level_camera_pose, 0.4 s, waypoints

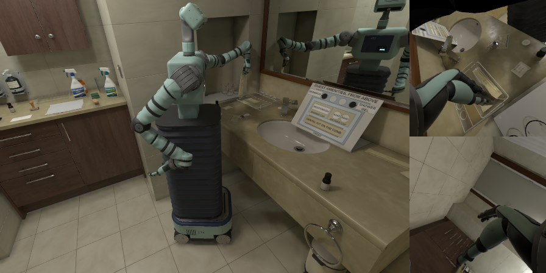R -320 734 932, -67 34 66, -64 18 -74, 81, tips 13 -10 103, 18 89 104, 3 90 105. L 305 425 1771, -31 91 28, -44 -40 80, 0, tips 11 -31 106, 18 -43 106, 4 -43 105. Base. Camera 1028, -3 50 87, 100 6 0
R420684483433534566436518426081t500500500i500500500m500500500 L576606693469591528456460580000t500500500i500500500m500500500 B500500500

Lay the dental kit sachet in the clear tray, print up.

L591628667462583541459445573000t501489497i499505498m500503499
